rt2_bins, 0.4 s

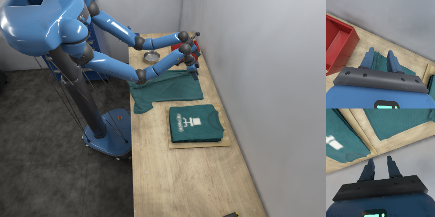R 731 -143 1115, 44 -12 -89, 26 97 0, 38. L 805 116 1104, 62 17 -77, 26 -97 0, 39. Base. Camera 363 -1005 1991, 10 58 -81, 99 -13 3

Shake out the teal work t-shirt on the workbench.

0 128 128 100 128 128 128 153 128 128 100 128 128 128 149 128 128 128
